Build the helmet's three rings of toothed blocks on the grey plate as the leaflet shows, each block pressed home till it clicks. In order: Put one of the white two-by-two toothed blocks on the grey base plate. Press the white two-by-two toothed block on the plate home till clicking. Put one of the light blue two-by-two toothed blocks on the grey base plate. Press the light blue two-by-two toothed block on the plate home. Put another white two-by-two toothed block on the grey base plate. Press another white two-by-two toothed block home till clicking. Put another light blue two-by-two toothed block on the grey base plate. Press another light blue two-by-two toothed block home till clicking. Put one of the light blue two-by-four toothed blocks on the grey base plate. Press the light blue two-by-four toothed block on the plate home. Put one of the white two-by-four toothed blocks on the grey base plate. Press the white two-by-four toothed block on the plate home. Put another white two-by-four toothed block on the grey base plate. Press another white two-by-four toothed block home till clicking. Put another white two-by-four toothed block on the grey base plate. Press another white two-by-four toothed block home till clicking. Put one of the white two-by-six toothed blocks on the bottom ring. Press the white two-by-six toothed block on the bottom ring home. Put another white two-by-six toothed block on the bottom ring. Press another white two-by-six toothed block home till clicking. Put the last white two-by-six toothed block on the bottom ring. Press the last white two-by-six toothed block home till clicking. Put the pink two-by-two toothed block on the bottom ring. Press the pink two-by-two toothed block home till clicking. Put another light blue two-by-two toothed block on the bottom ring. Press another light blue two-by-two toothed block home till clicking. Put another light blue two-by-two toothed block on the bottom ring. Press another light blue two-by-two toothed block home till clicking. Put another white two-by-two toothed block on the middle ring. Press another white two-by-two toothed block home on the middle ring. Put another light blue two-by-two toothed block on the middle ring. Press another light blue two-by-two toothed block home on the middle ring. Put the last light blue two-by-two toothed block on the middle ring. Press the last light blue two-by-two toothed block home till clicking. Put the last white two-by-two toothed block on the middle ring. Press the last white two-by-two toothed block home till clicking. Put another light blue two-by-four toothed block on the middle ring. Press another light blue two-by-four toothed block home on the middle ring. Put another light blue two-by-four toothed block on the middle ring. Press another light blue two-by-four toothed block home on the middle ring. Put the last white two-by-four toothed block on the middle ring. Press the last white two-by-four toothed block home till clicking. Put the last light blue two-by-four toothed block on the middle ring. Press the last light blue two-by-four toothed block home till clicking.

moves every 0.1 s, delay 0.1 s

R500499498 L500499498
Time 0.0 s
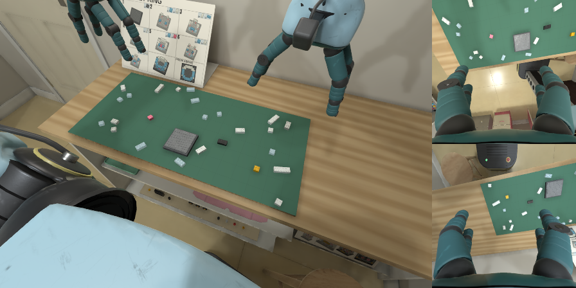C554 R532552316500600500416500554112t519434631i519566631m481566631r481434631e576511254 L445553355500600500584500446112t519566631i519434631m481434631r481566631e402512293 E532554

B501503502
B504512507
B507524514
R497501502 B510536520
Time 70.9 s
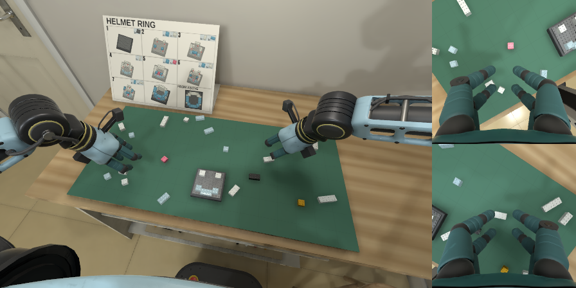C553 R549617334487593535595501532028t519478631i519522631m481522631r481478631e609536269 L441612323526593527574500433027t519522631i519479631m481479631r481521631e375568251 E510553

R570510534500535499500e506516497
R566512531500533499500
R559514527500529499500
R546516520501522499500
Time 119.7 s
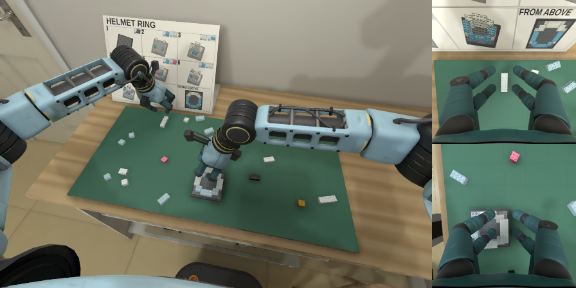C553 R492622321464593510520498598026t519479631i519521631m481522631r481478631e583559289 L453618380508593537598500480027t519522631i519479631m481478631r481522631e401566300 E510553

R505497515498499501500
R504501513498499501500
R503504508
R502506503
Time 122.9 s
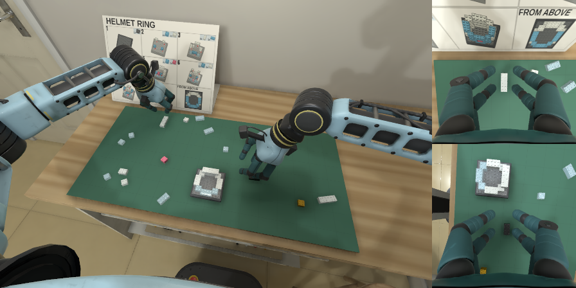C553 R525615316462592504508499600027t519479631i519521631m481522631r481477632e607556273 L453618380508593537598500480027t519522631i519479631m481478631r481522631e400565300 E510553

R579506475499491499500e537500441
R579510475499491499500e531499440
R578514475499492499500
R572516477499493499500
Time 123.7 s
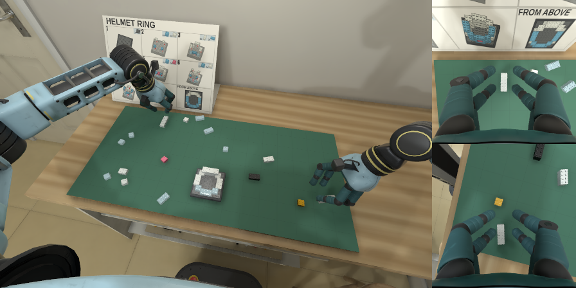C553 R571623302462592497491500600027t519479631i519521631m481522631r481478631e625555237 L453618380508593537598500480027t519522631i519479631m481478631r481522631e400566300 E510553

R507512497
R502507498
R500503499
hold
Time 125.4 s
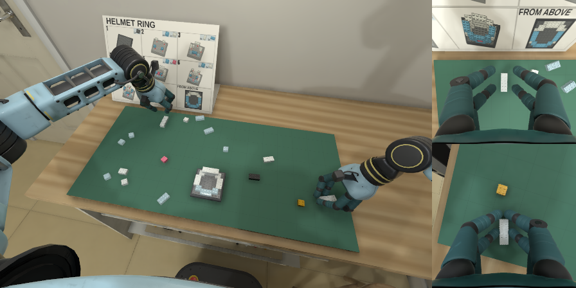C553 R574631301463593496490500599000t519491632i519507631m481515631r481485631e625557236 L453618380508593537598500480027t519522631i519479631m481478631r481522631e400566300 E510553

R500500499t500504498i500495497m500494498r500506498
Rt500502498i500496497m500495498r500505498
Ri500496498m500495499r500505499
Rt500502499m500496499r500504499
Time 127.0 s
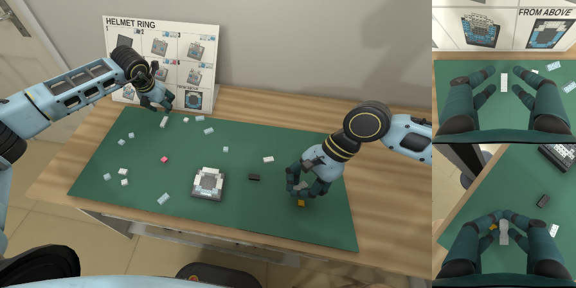C553 R548618303469593480447500585000t519493631i519506630m481514631r481485631e618556259 L453618380508593537598500480027t519522631i519479631m481478631r481522631e400566300 E510553

R422494506501461501500e434501565
R421497506501461501500e425502558
R426502506501463501500e423504547
R434507505501467501500
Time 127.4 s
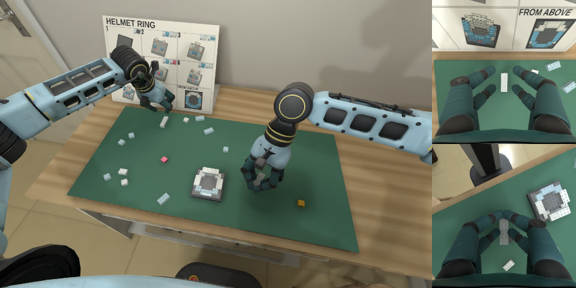C553 R522615305480593468415500552000t519493631i519506630m481514631r481485631e597557281 L453619380508593537598500480027t519522631i519479631m481478631r481522631e400566300 E510553

R450512504501475501500
R468515502501484501500
R484514501501492501500
R495511500
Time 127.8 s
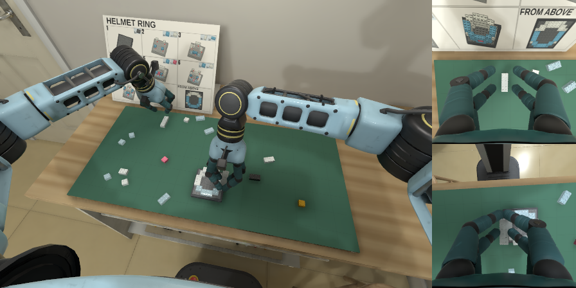C553 R503618307492592463402500522000t519493631i519506630m481514631r481485631e576559291 L453619380508593537598500480027t519522631i519479631m481478631r481522631e401566299 E510553

R499507500
hold
R501501499501500500500
R501500499
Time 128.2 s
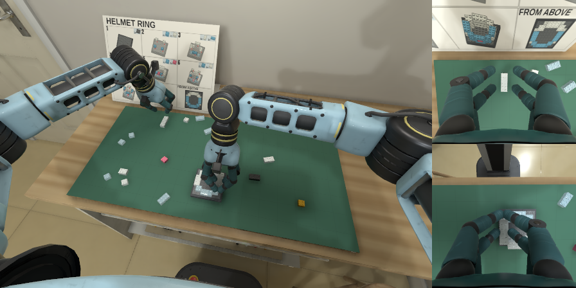C553 R501621307492593463402499519000t519493631i519506630m481514631r481485631e573561292 L453618380508593537598500480027t519522631i519479631m481478631r481522631e401566300 E510553

hold
hold
R501500499
R501501499500500499500
R501503499
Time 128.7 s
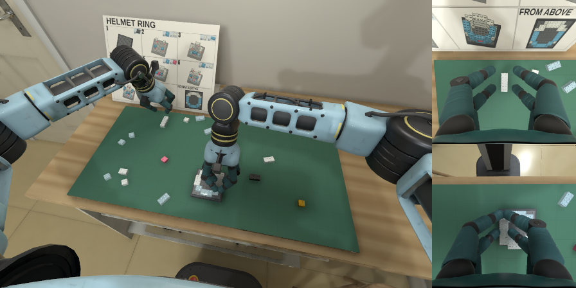C553 R502621307492593464402499519000t519493631i519506630m481514631r481485631e573561292 L453618380508593537598500480027t519522631i519479631m481478631r481522631e401566300 E510553

R501504499
R501504499500500499500
R501504498
R501504499
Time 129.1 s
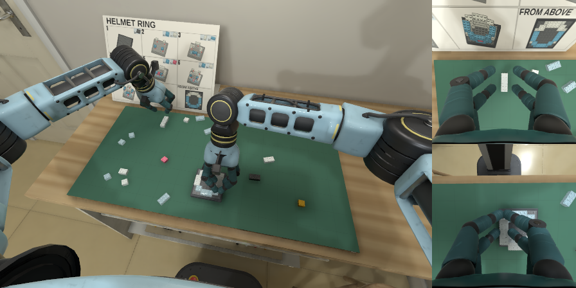C553 R502623307494593463402501519000t519493631i519506630m481514631r481485631e573561292 L453618380508593537598500480027t519522631i519479631m481478631r481522631e401566300 E510553

R500504499
R500504500
R500503500
R501502500
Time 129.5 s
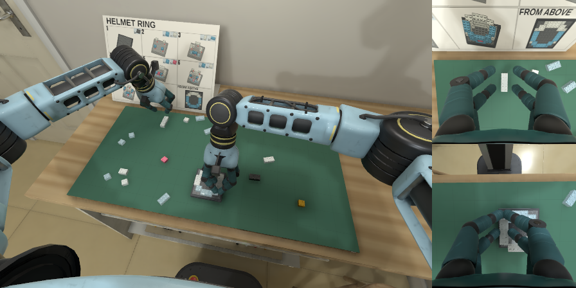C553 R501624307494593463402501519000t519493631i519506630m481514631r481485631e572562292 L453618380508593537598500480027t519522631i519479631m481478631r481522631e401566300 E510553

R501501499
hold
hold
R501500499
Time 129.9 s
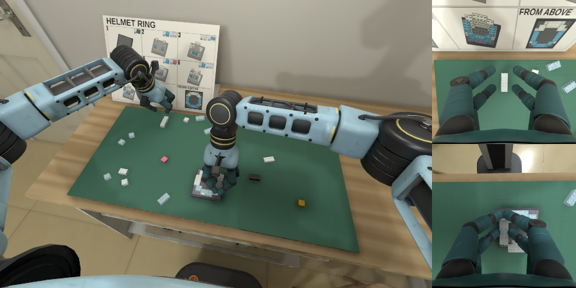C553 R502625307494593463402501519000t519493631i519506630m481514631r481485631e572562292 L453618380508593537598500480027t519522631i519479631m481478631r481522631e401566300 E510553

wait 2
Rt500500499i500499499m500497499r500503499
Rt500494500i500506500m500501500r500499500
Rt500488500i500513500m500506500r500495500
Rt500487501i500515501m500507500r500493500
Rm500506500
hold
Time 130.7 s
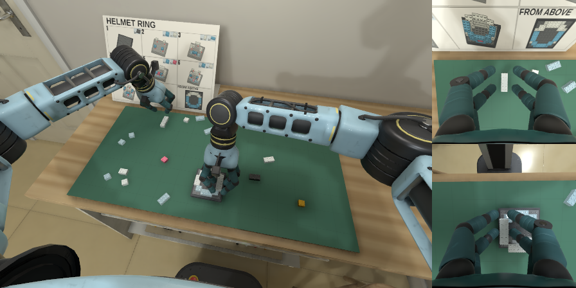C553 R502625307494593463402501519017t519482631i519515631m481518631r481482631e572562292 L453618380508593537598500480027t519522631i519479631m481478631r481522631e401566300 E510553

Rt500499500
hold
R501498499
R501496499
R502492498
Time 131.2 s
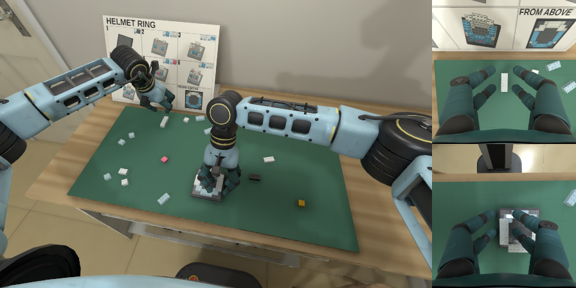C553 R502625307494593463402501519027t519478631i519521631m481522631r481478631e572562292 L453618380508593537598500480027t519522631i519479631m481478631r481522631e401566300 E510553

R503488498
R507488497
R514492496500500501500
R516497496
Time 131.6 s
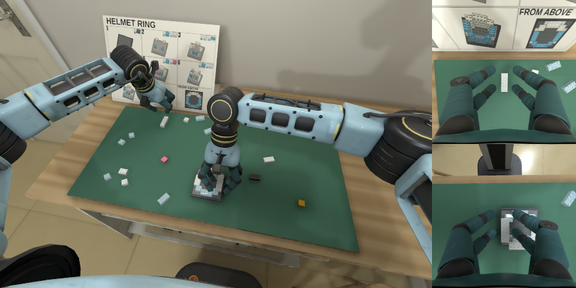C553 R502622307494593463402501519027t519478631i519521631m481522631r481478631e573561292 L453618380508593537598500480027t519522631i519479631m481478631r481522631e401566300 E510553

R514501496e512499497
R509503497500500501500e507500498
R505506499e503501499
R501510498e499504500
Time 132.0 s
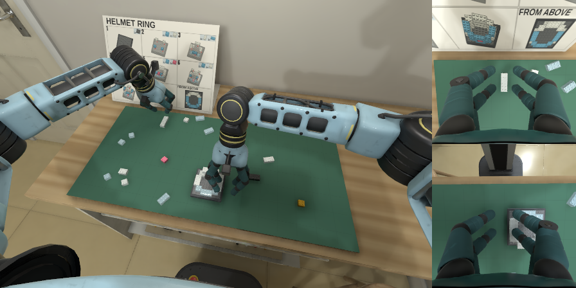C553 R507622306493593464402500519027t519478631i519521631m481522631r481478631e578560290 L453618380508593537598500480027t519522631i519479631m481478631r481522631e400566300 E510553

R498515498
R498516497
R500516498
Rm500506504
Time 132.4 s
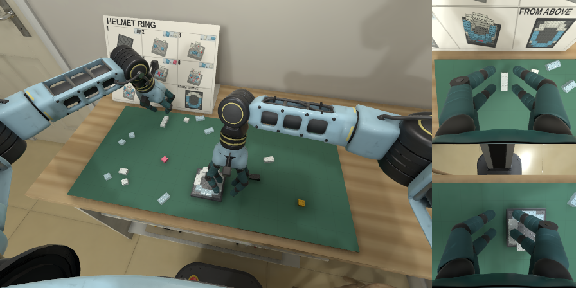C553 R506624307492593465402498519027t519478631i519521631m481517628r481478631e578561291 L453618380508592537598500480027t519522631i519479631m481478631r481522631e401566300 E510553

R503512498m500508506
Rm500510507
Rm500511508
Rm500512508
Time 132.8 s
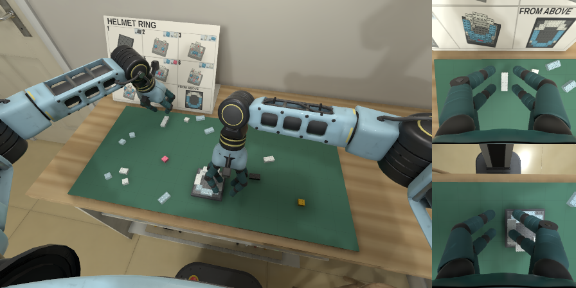C553 R506624307491593466402497519027t519478631i519521631m481516626r481478631e578561291 L453618381508593537598500480027t519522631i519479631m481478631r481522631e401566301 E510553

R503513498m500514508
Rm500515508
Rm500516508
Rm500517508
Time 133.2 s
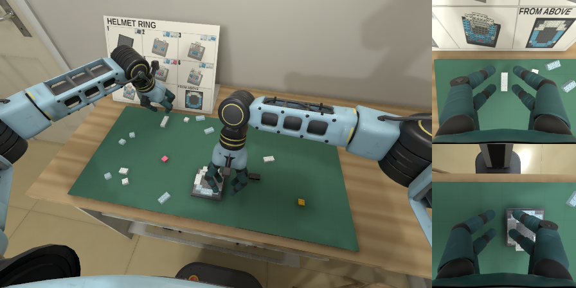C553 R506624307491594466402497519027t519478631i519521631m481516629r481478631e578561291 L453618381508592537598500480027t519522631i519479631m481478631r481522631e401566301 E510553

Rm500518507
Rm500519507
Rm500520506
Rm500521506
R503510497m500521506
R502501497m500522506
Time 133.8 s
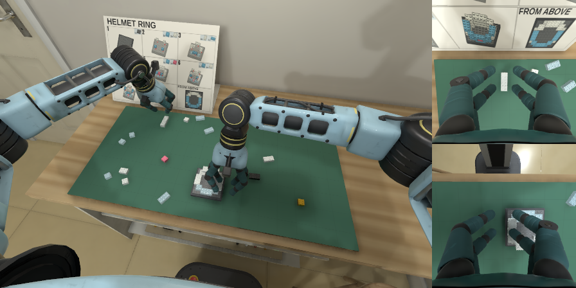C553 R506623308490594466402497519027t519478631i519521631m481517630r481478631e578561292 L453618381508592537598500480027t519522631i519479631m481478631r481522631e401566301 E510553

R508489496m500522506 L501501500
R518475494m500521505 L501503500
R534465491m500518502 L500505498
R553461488m500496498e545480482 L500506497
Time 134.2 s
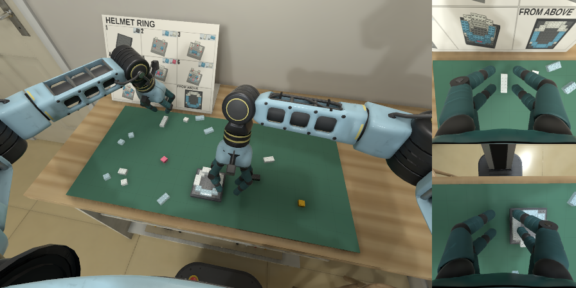C553 R509618305492593464402499519027t519478631i519521631m481535636r481478631e580559289 L453619380508593537598500480027t519522631i519479631m481478631r481522631e401566299 E510553

R568466487m500487496e553480474 L501508497
R576471487m500486496e556484466 L502510499
R578476487m500491497e555487460 L501511499
R579480486e551490455 L500510499
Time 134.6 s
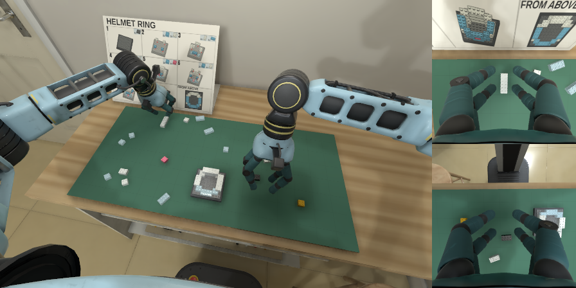C553 R531608302492593465402499519027t519478631i519521631m481525632r481478631e597554282 L453622380508593537598500480027t519522631i519479631m481478631r481522631e401567300 E510553

R575485486 L500509499500499500500
R568491487 L500508499
R554499489m500499500 L501507499
R537507493 L500506499
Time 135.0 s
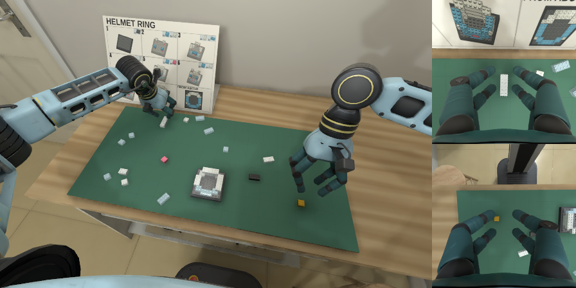C553 R555603298491593464402498520027t519478631i519521631m481523631r481478631e614551266 L453625380508593537598500480027t519522631i519479631m481478631r481522631e401568300 E510553

R521511495 L500505499
R509510498 L499504499
R503506498 L499503499
hold
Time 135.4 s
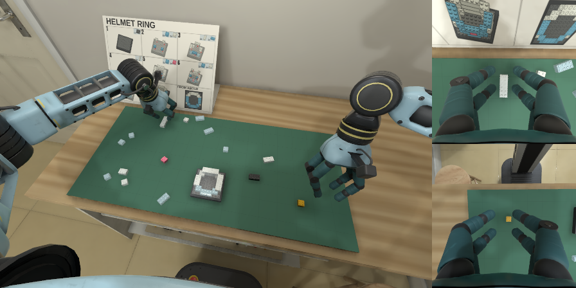C553 R562606296492593463402499519027t519478631i519521631m481522631r481478631e618552259 L453627380508593537598500480027t519522631i519479631m481478631r481522631e401569300 E510553

R500501499
hold
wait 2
L500506499500501500500t500495500i500505500m500505500r500495500
L501511498500502500500
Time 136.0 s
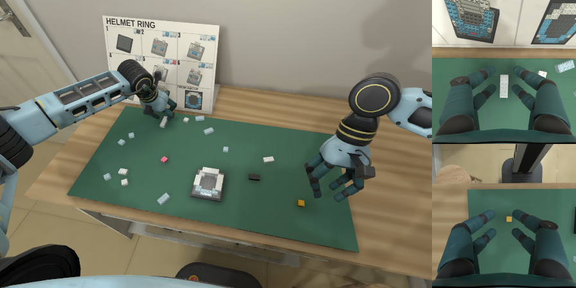C553 R563607296492593463402500519027t519478631i519521631m481522631r481478631e618552259 L453628380508593537598500481027t519522631i519479631m481478631r481522631e401569300 E510553

L501512498t500495500i500505500m500505500r500495500
L500508498t500495500i500505500m500505500r500495500
L500504498t500495500i500505500m500505500r500495500
Lt500495500i500505500m500505500r500495500
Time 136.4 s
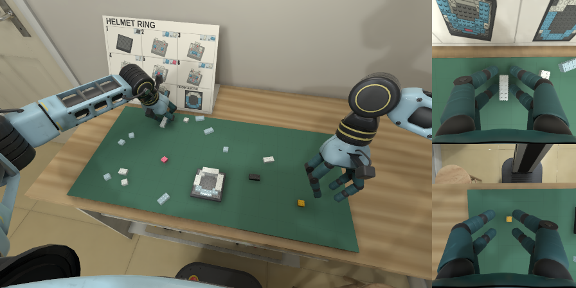C553 R563607296493593463402500519027t519478631i519521631m481522631r481478631e618552259 L453631380508593537598500479016t519516631i519484631m481484631r481517631e402570299 E510553

Lt500495500i500505500m500505500r500501500
L500501499t500495500i500505500m500501500r500501500
Lt500495500i500505500
Lt500495500i500505500m500500499
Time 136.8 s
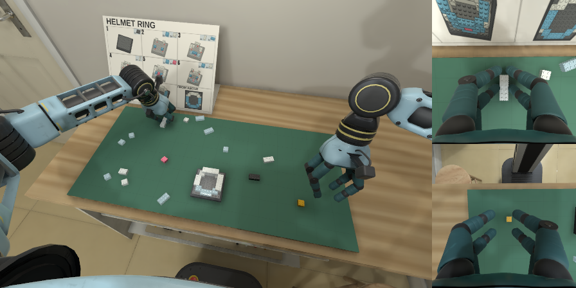C553 R563607296493593463402500519027t519478631i519521631m481522631r481478631e618552259 L453631380508593537598500479003t519510631i519490631m481485632r481516631e402570300 E510553

Lt500499499i500502499m500504499r500497499
Lt500497498i500506497m500509497r500492497
Lt500494496i500510494m500514495r500487495
Lt500493497i500511494m500515494r500487495
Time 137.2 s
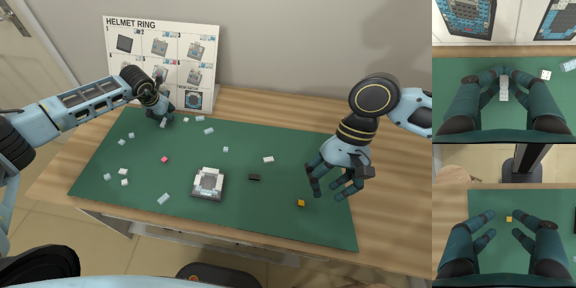C553 R563607296492593463402500519027t519478631i519521631m481522631r481478631e618552259 L453631380508593537598500479000t519507631i519493631m481485631r481515631e402570300 E510553

L501500499t500499500i500502499m500506498r500496499
Li500502499
L501498499i500502499
L500495499t500499499i500502499
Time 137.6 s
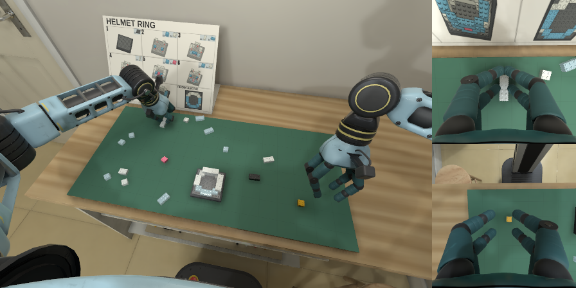C553 R563607296493593463402500519027t519478631i519521631m481522631r481478631e618552259 L453631380508593537598500479000t519507631i519493630m481486631r481514631e402570300 E510553

L501490498
L502483495
L507478486i500503499
L514475473
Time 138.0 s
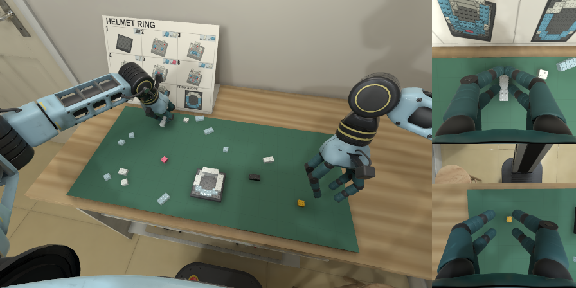C553 R563607296492593463402500519027t519478631i519521631m481522631r481478631e618552259 L453629379508593537598500479000t519507630i519493630m481486631r481514631e401569299 E510553

L522475459
L529478447
L533481439
L535485435499499500500
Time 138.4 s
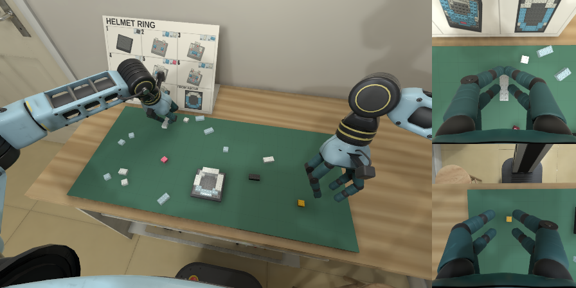C553 R563607296492593463402500519027t519478631i519521631m481522631r481478631e618552259 L459620368508592537598500479000t519507630i519493630m481486631r481514631e397567297 E510553

L536488434
L537491433
L537495433
L536498432499499500500
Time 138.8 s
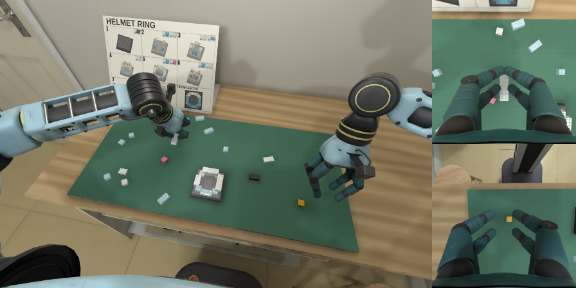C553 R563607296492593463402500519027t519478631i519521631m481522631r481478631e618552259 L471616347508592538598500480000t519507630i519493630m481486631r481515631e396567296 E510553

L534502436
L530506443e523512514
L524511456
L516514471
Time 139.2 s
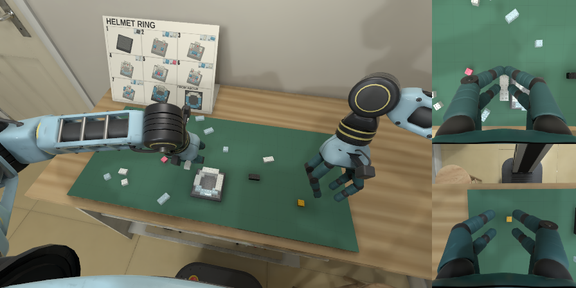C553 R562607297492593463402500519027t519478631i519521631m481522631r481478631e617552259 L482616325508592537598500481000t519507630i519493630m481486631r481515631e402571300 E510553

L509514484
L503510493
L500506497
L499503498
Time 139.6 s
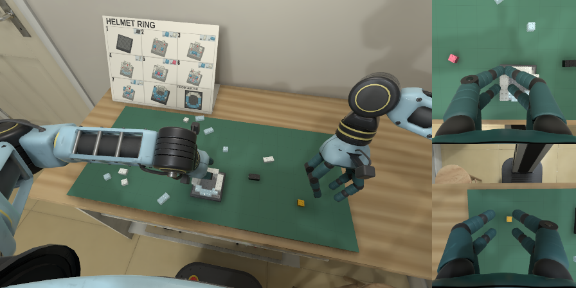C553 R562607297492593463402500519027t519478631i519521631m481522631r481478631e617552259 L486620318507593537598500481000t519507630i519493630m481486631r481515631e406574301 E510553

hold
L500500499
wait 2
L500500500500500499500
L499501500500500498500
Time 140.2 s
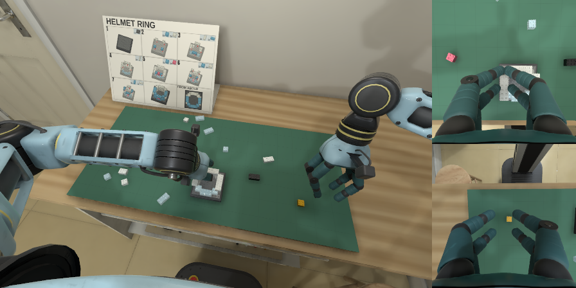C553 R562607296492593463402500519027t519478631i519521631m481522631r481478631e617552259 L487621318507593537598500481000t519507630i519493630m481486631r481515631e406574301 E510553

L499502500
L499503499500501498500
L500503499
L500504499
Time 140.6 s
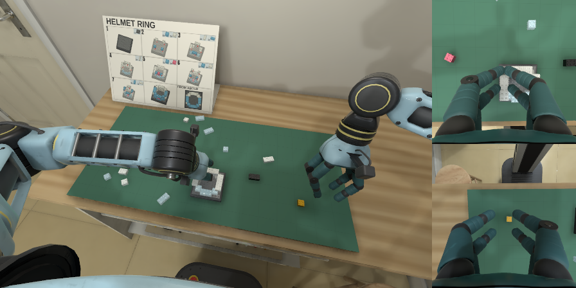C553 R563607296492593463402500519027t519478631i519521631m481522631r481478631e617552259 L487622318509593537598498480000t519507630i519493630m481486631r481515631e405574300 E510553

L500504499
L500505500
L500504500
L500504500
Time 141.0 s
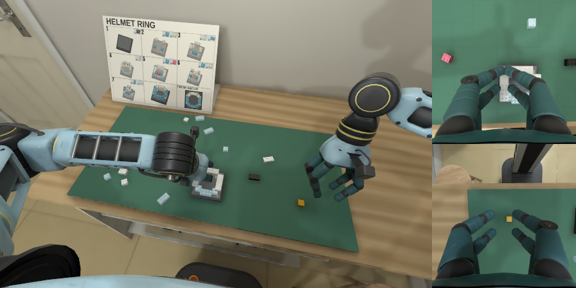C553 R562607297492593463402500519027t519478631i519521631m481522631r481478631e617552259 L487623318510593536598497480000t519507630i519493630m481486631r481515631e405575300 E510553

hold
hold
hold
hold
hold
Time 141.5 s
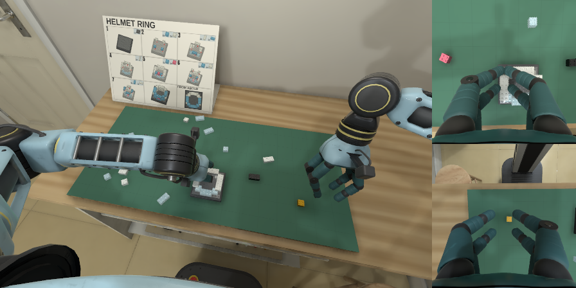C553 R562607297492593463402500519027t519478631i519521631m481522631r481478631e617552259 L487625318510593536598497480000t519507630i519493630m481486631r481515631e405575300 E510553

hold
L500500499t500499500i500501500m500505499r500496499
Lt500506500i500495500m500500499r500501499
Lt500512501i500488501m500494500r500505500
Lt500514501i500486501m500492500r500507500
Lm500492500
Li500494500m500496500
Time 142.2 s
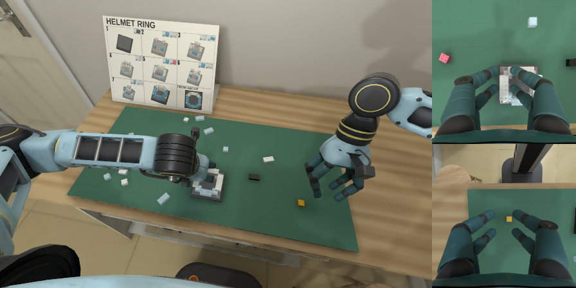C553 R562607296492593463402500519027t519478631i519521631m481522631r481478631e617552259 L487625318510593536598497480021t519519631i519482631m481481631r481520631e405575300 E510553

hold
hold
L499498499
L499496499
L499492499
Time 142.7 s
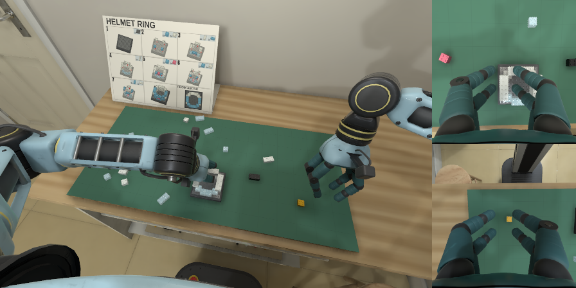C553 R562607296492593463402500519027t519478631i519521631m481522631r481478631e617552259 L487625318510593536598497480027t519522631i519479631m481478631r481522631e405575300 E510553

L497489500
L493490500500499501500
L487493501500499502500
L485497502
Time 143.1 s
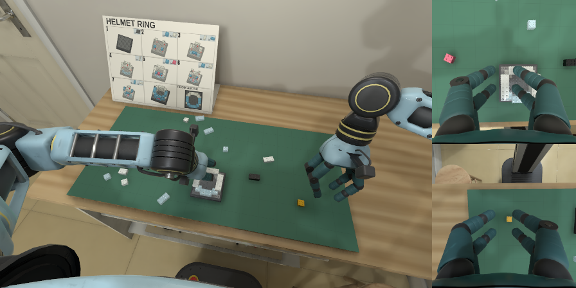C553 R562607296492593463402500519027t519478631i519521631m481522631r481478631e617552259 L486622318510593536598497480027t519522631i519478631m481478631r481522631e404574300 E510553

L487500501500500502500
L492504501
L496506500
L500510500
